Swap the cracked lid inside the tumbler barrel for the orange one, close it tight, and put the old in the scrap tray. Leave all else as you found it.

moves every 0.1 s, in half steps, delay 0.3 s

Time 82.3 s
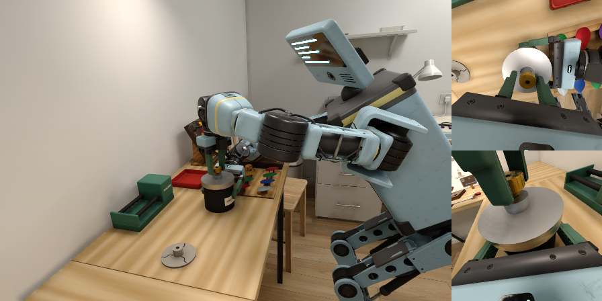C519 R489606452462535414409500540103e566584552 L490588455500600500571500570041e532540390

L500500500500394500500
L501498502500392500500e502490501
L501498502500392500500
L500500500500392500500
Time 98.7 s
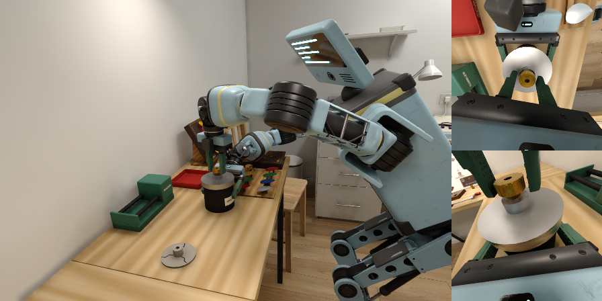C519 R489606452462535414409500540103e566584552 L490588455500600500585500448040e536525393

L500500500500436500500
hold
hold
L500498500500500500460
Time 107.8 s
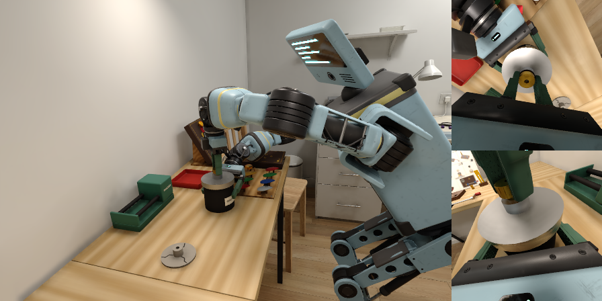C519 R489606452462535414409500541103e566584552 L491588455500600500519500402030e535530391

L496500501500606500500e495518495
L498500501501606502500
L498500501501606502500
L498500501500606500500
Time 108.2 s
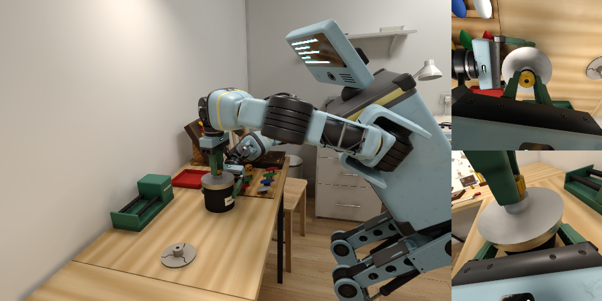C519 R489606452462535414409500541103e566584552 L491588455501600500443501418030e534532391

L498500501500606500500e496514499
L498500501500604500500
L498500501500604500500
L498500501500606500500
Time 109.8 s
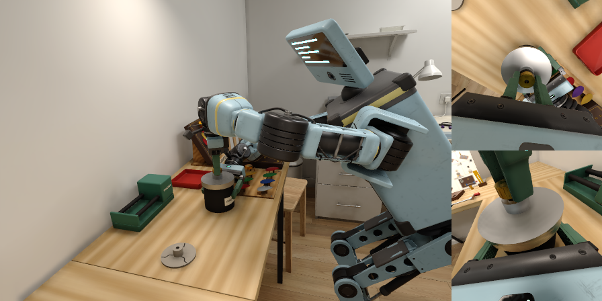C519 R489606452461534415409500542103e566583552 L490588455500600500488500599030e532540390

L500500500500554500500
L500500500500554500500
L500500500500554500500
L500500500500552500500
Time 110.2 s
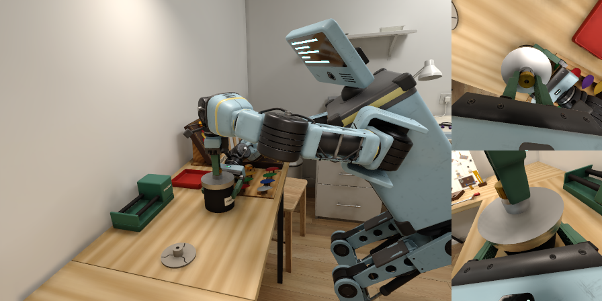C519 R489606452461534415409500542103e566583552 L490588455500600500514500599031e532540390

L500500500500550500500e498512499
L499500498500532500500
L499500498500512500500
hold
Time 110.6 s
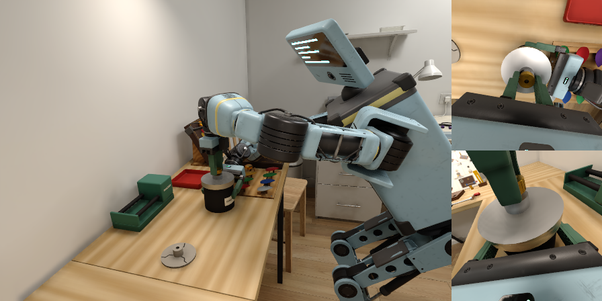C519 R489606452461534415409500542103e566583552 L490588455500600500551500586031e531541390

hold
R500500500500498500510 L499502498498502501518
hold
R502500499 L500500500
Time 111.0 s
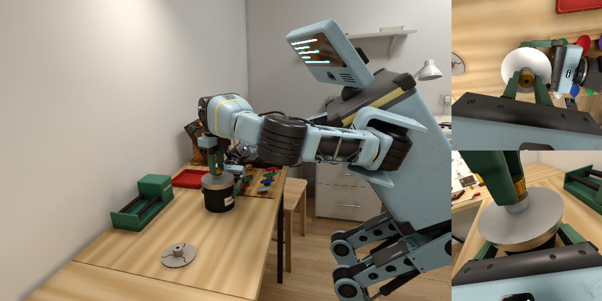C519 R489606452461535415409500541103e566583552 L490588455500600501562499578030e531542390

hold
hold
hold
R508492521 L499474496500492500500
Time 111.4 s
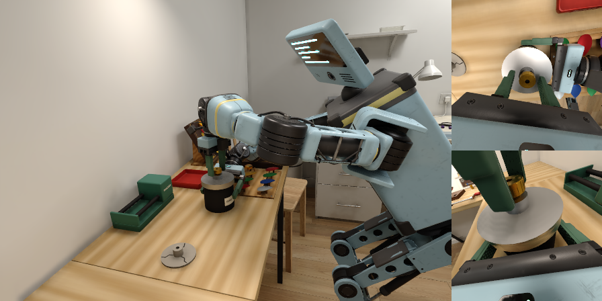C519 R489606452462535414409500541110e566584552 L490588455500600500563500578048e531542390

R518484543 L495450489500484500497
R522478554 L485456463500478500500
R523478552 L472480431500474500500
R521470546 L463496409502472499500
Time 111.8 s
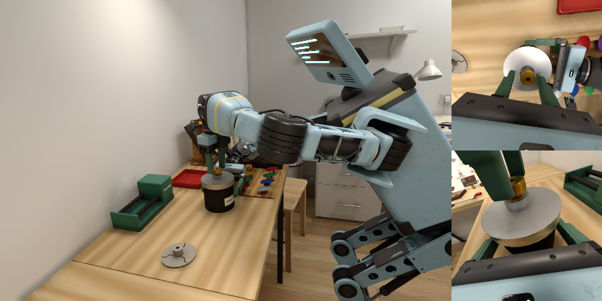C519 R490605455462535414409500541110e566583554 L490584454500600500560500580047e531541390

R518456541 L462504403500472500500
R514432534 L459508401500472500500e518516460
R512412526 L459508401500474500500e513518467
R510404522e506434527 L461508401500474500500e513514473
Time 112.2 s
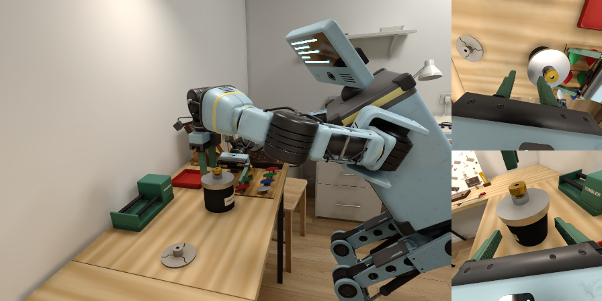C519 R495598466462534414409500541110e569579567 L483580438500600501543499590045e535539384

R509402524e507438523 L459508401498474501500
R510404526e510442522 L460510403498472501500
R510410526 L460514403500472500500
R510430520 L465534414500470500500
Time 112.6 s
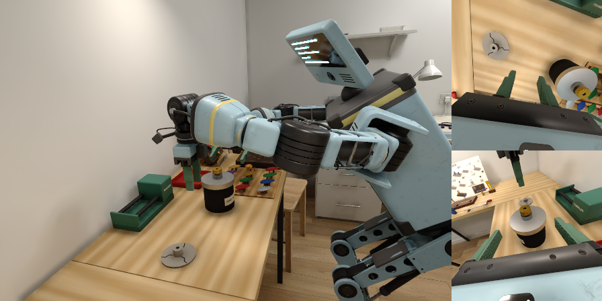C519 R497579472462535414409500541110e571567575 L474582416500600501523499597045e538542376

R507452517 L471558429498468501500
R503476510 L482582457498468501500
R501492502 L491594484500472500500
L497582497500480500500
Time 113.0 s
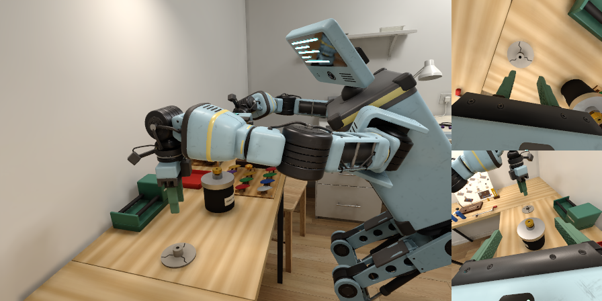C519 R500562477462535414409500540110e573556579 L466588397501600500501500600045e539544374

L500560500499488502500
L501532502
hold
hold
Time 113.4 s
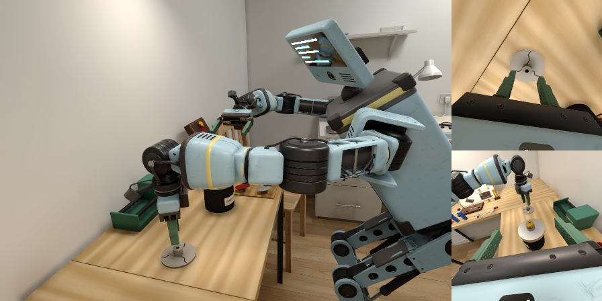C519 R500560478462535414408500540110e573555580 L464606393501600500482500598045e539551372

hold
Re500500500 L500516500e499514498
L502534501502500499500
L502536499
L500526500
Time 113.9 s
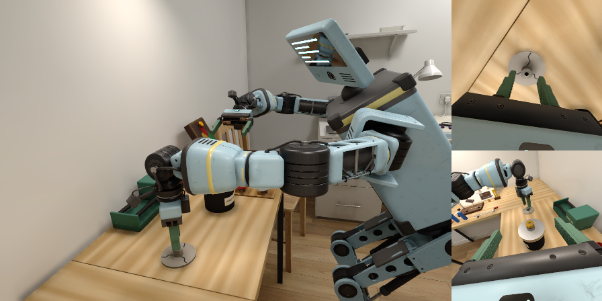C519 R500560478462534414408500540110e573555580 L465609393500600500481500598045e539552371

L501518502
hold
L500502500
L500500500500500500460
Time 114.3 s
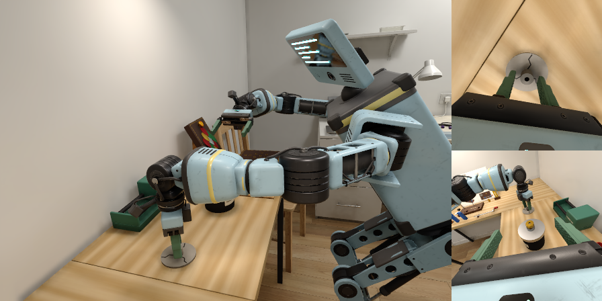C519 R500560478462534414408500540110e573555580 L465615393500600501481499598045e539556371

L500500500500500500460
L500500500500500500465
hold
hold
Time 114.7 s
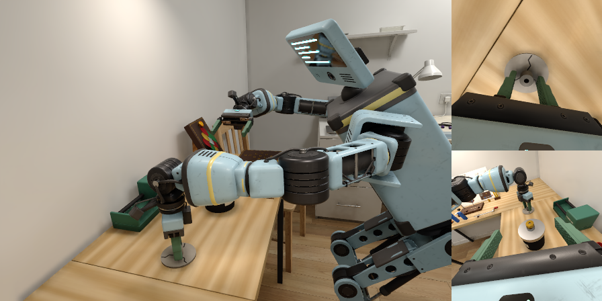C519 R500560478462534414408500540110e573555580 L465617393500600501481499598035e539556371

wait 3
L500474500500490500500
L499444502500480500500
L499422511500472500500
L502410520499468498500
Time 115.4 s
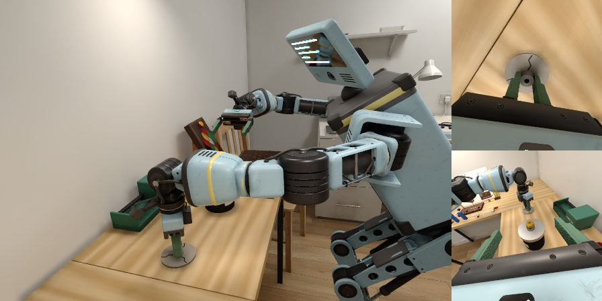C519 R500560478462534414408500540110e573555580 L465616393500600501480500598025e539556371

L502408529499466498500
L502412537498466501500
L502416545498468501500
L503424547500470500500e490472530
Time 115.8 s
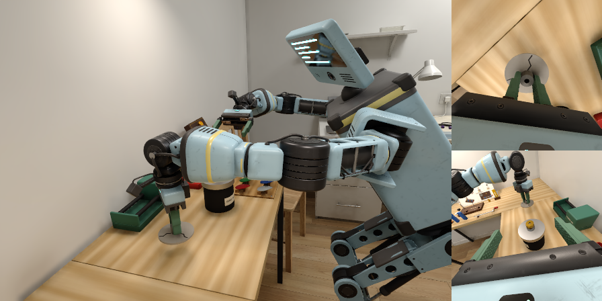C519 R500560478462534414408500540110e573555580 L465598396500600501459500591025e539550373

L502442537500476500500
L501462527499484498500
L502480514
L499494504500498500500
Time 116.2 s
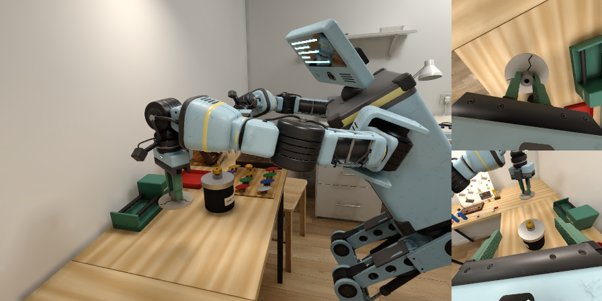C519 R500560478462534414408500540110e573555580 L465581405500600500438500579025e537542378

hold
hold
L500500500 B500500499
B501499492
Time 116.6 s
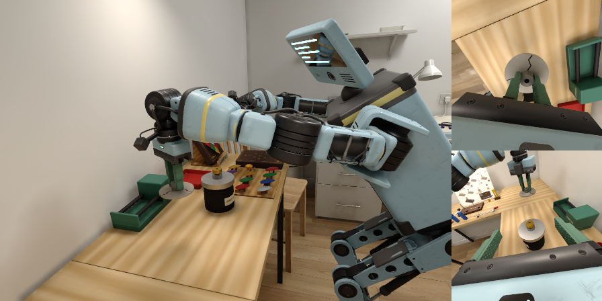C519 R500560478462534414408500540110e573555580 L465577408501600500434501575025e536539382

B501498478
B502496462
B503494449
B504493439
B504492433
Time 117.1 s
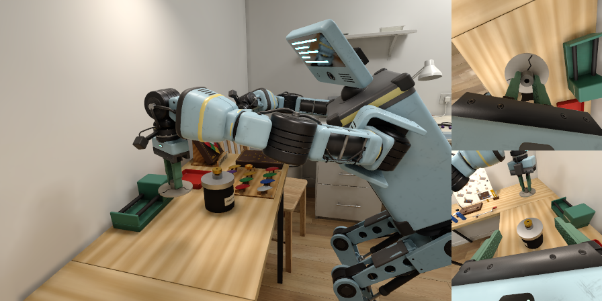C519 R500560482460535415410500543110e577555583 L463577413500600500437500577025e533539385

B504492431
B504493434
B504494440
B503494448
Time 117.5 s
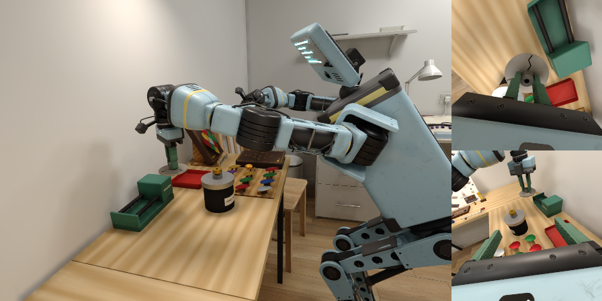C519 R504560512445534424419500559110e597555597 L455577451501600500452501588025e519539410

B502495461
B501497476
hold
L499500496
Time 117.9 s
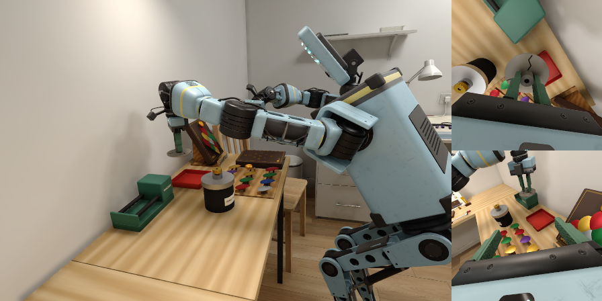C519 R513560541432534435431500573110e620555607 L454577490500600499469501595025e509539439

hold
hold
hold
hold
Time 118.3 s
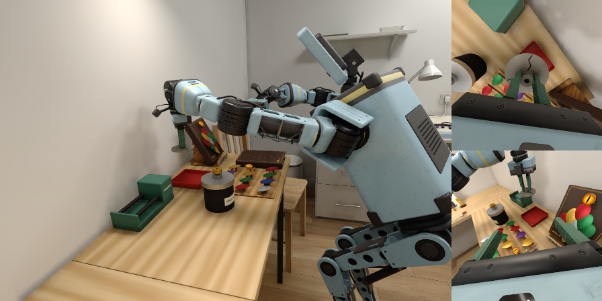C519 R516560547429534438434500575110e626555609 L455577499500600499473501596025e507539445

hold
L505522509500486500500
L511544518500470500500
L512554520500464500500
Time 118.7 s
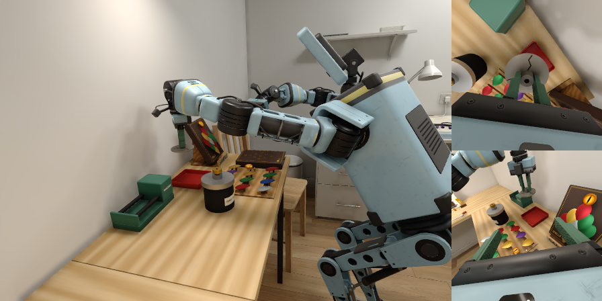C519 R516560547429534438434500575110e626555609 L455577499500600500473501596025e507539445

L512554520500462500500
L512554520500462500500
L512556520502464499500
L511558516502468499500
